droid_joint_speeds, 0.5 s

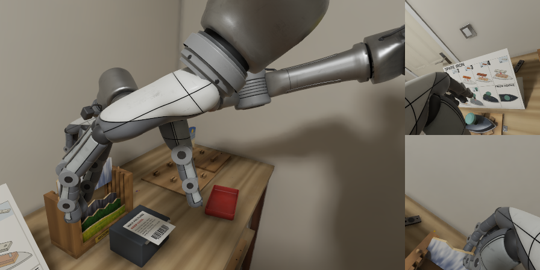R joints 56 40 -50 59 34 -66 69, 844 -392 218, 2 6 -100, 82 -57 -1, 0, tips 18 46 133, 26 61 133, 6 61 131, -11 66 131. L joints 108 35 -102 86 -105 59 -97, 675 -17 370, 0 0 -100, -100 0 0, 104, tips 9 10 133, 25 -112 135, 6 -113 135, -11 -113 131. Torso joints 897. Base. Camera 662 222 534, -20 -92 -35, -98 18 9

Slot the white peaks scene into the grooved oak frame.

[-0.07, -0.17, -0.07, -0.33, -0.10, 0.29, 0.02, 1.00, 0.000, 0.000, 0.000, 0.000, 0.000, 0.000, 0.000, 0.000, 0.000, 0.000, 0.000, 0.000, 0.00, 0.00, 0.00, 0.00, 0.00, 0.00, 0.00, 0.00, 0.000, 0.000, 0.000, 0.000, 0.000, 0.000, 0.000, 0.000, 0.000, 0.000, 0.000, 0.000, -0.001, 0.000, 0.000, 0.000]
